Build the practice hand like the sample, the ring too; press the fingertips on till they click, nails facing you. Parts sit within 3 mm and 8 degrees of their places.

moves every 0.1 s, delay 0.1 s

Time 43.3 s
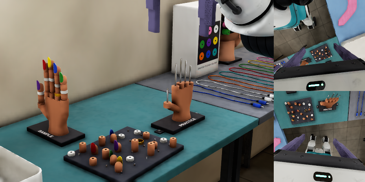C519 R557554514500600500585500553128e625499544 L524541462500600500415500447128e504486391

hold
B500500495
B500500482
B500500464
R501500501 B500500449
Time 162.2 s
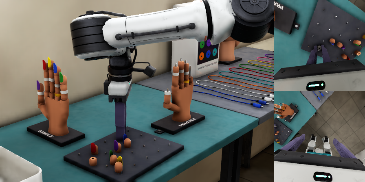C519 R613554535500600500600500490128e685499518 L491634535500600500488500401019e480546464

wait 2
L500492500
L501482501
L505470503
L509460507500498500500
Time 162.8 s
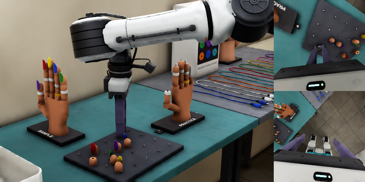C519 R613554535500600500600500490128e685499518 L491630535500600500488500401019e480547462

L517455514500492500500
L524456521499485500500
L529459524499480500500
L531462526500478500500
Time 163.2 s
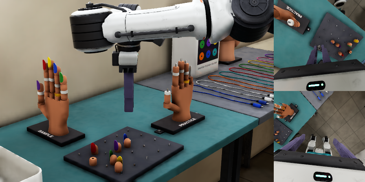C519 R613554535500600500600500490128e685499518 L498612541500600500500500400019e479539468

L532463527500476499500e511451535
L532462527500474499500
L533462527501474499500
L532463528501474499500
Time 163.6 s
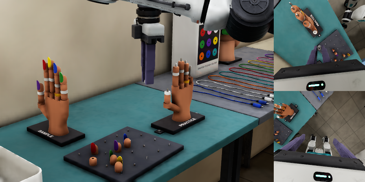C519 R613554535500600500600500490128e685499518 L512595552499600499535499406019e484517484

L534468529500476500500
L537474531500479500500
L540484534501484500500
L540494535501489499500
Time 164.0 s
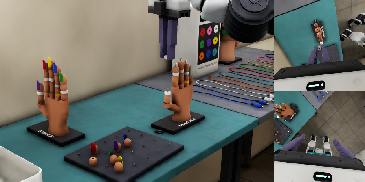C519 R613554535500600500600500490128e685499518 L527581564499600499566500425019e496502498

L536502530501494499500
L529507524
L516515514e512507516
L506522506e503511510
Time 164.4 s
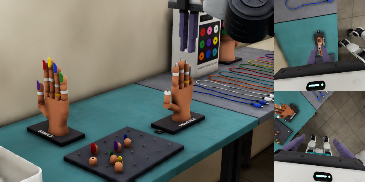C519 R613554535500600500600500490128e685499518 L544582578500600499573500432019e512499513

L501524502
L500521500
L499516500
L499510500
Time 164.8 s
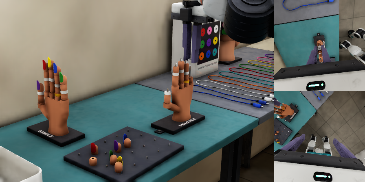C519 R613554535500600500600500490128e685499518 L545591579500600500573500432019e512502515

L500505500
hold
hold
hold
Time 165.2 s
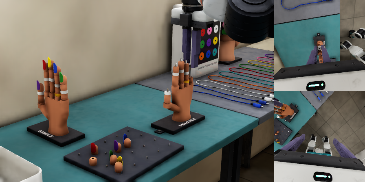C519 R613554535500600500600500490128e685499518 L545593579500600500573500432019e511503515

L500507500
L500516500
L500520500
L500518500500500500511
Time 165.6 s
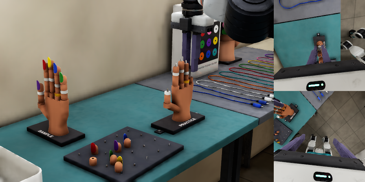C519 R613554535500600500600500490128e685499518 L545598579500600500573500432019e512504516

L500511500
hold
hold
hold
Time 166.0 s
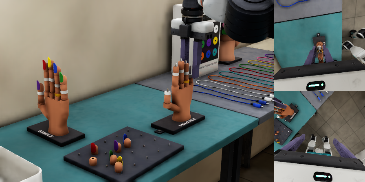C519 R613554535500600500600500490128e685499518 L545602579500600500573500432030e512506517

hold
L500492500
L500483500
L500470500
L499462499e498488492
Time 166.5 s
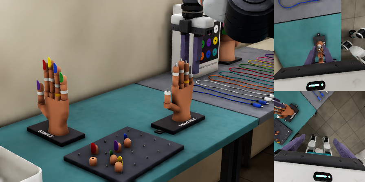C519 R613554535500600500600500490128e685499518 L545597579500600500573500432030e512504516

L496462495e494489489
L491470490
L483483479
L475495469
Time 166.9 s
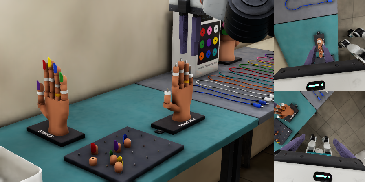C519 R613554535500600500600500490128e685499518 L542582576500600501573500432030e509499511

L469502462
L466506460
L467511459e466525460
L467515459
